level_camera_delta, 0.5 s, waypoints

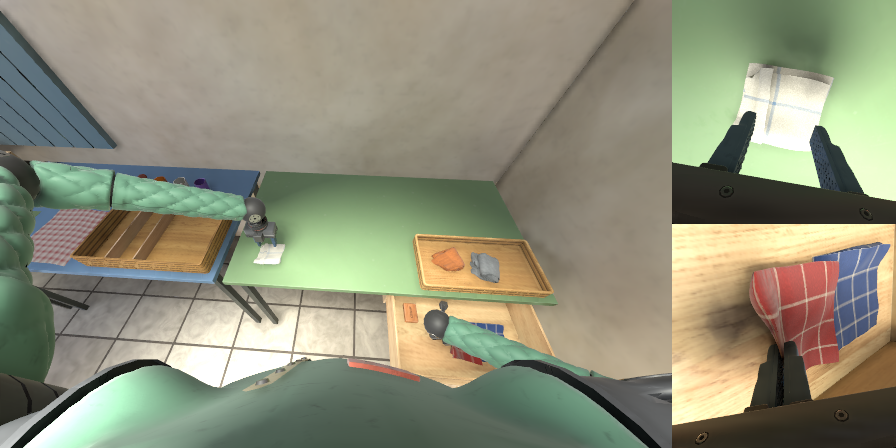R 456 974 188, 55 83 -3, 83 -55 -5, 3. L -286 785 504, 0 100 0, 100 0 -4, 54. Base. Head 0 52. Camera 1666, 0 79 61, 100 0 0

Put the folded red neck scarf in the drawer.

R469523502500500494497 L500500500 B500500500 E501500
